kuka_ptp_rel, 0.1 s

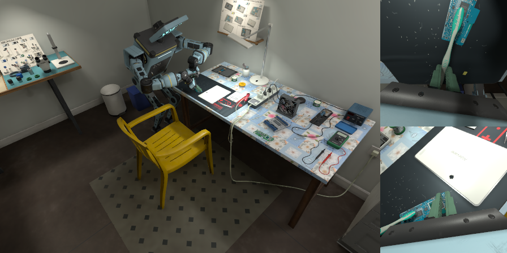R joints 110 30 -85 103 56 -54 -146, 593 -9 21, 45 48 -75, 71 -70 -1, 10. L joints 117 23 -85 106 94 -101 -124, 431 76 31, -20 10 -98, -46 -89 0, 13. Torso joints 274. Base. Camera 1619 -1244 1035, -52 54 -66, 76 65 -6

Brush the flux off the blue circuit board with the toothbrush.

R: GRIP(9.8)
L: PTP_REL {A1 -0.23, A2 0.68, A3 0.00, A4 1.45, A5 -0.03, A6 0.09, A7 0.76}
L: GRIP(0.0)
